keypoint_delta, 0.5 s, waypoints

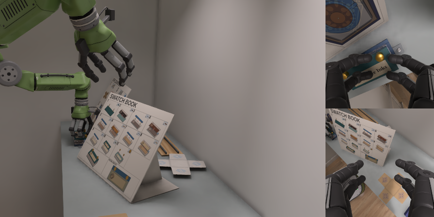R -125 96 777, 28 79 54, 89 0 -46, 63, tips 18 -40 147, 18 40 147, -18 40 147, -18 -40 147. L -348 461 1356, 0 100 0, -23 0 -97, 27, tips 19 22 130, 18 -22 131, -18 -21 130, -18 21 130. Base. Camera 496, 1 22 97, 100 -6 0

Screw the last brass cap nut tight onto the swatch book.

R500499500495501502503501498t500500500i500501500m500500500r500501500 L506502482549500510451500490t500499500i500500500m500500500r500500500 B500500500
